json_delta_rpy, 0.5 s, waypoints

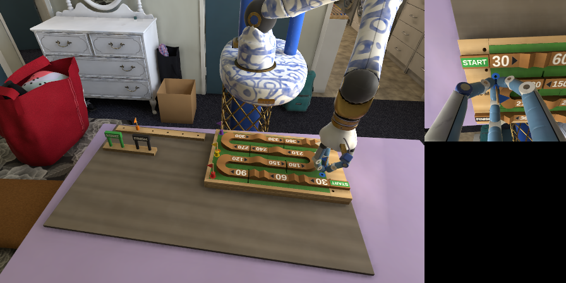R 484 191 71, 0 0 -100, -59 -80 0, 7, tips 0 -10 146, 11 6 146, -11 6 146. Base. Camera 1018 -97 594, -76 -5 -65, -7 100 0

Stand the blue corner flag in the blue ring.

{"arm": {"position": {"x": 1.9, "y": 0.9, "z": -7.1}, "rotation": {"roll": -2.2, "pitch": 1.0, "yaw": 3.0}, "grip": 0.00, "thumb": {"thumb_x": 0.0, "thumb_y": 6.8, "thumb_z": -3.2}, "index": {"index_x": -8.2, "index_y": -4.7, "index_z": -4.7}, "middle": {"middle_x": 9.6, "middle_y": -5.2, "middle_z": -5.0}}}
